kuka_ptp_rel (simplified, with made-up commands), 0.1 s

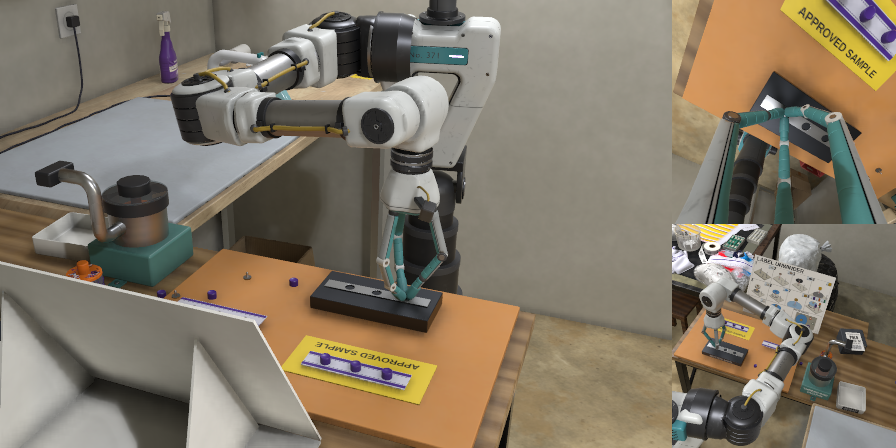R joints 88 24 -79 95 -95 99 -15, 498 12 53, 0 0 -100, -9 -100 0, 1, tips 0 -5 200, 6 4 200, -7 5 199. Torso joints 301. Camera 1480 133 628, -88 -21 -42, -23 97 0

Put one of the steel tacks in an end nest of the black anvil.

PTP_REL {A1 0.00, A2 0.01, A3 0.00, A4 -0.08, A5 0.03, A6 -0.02, A7 -0.33}
GRIP(0.3)
SET_thumb({thumb_x 0.0, thumb_y -2.3, thumb_z 0.1})
SET_index({index_x 2.2, index_y 1.3, index_z 0.3})
SET_middle({middle_x -2.3, middle_y 1.1, middle_z 0.2})
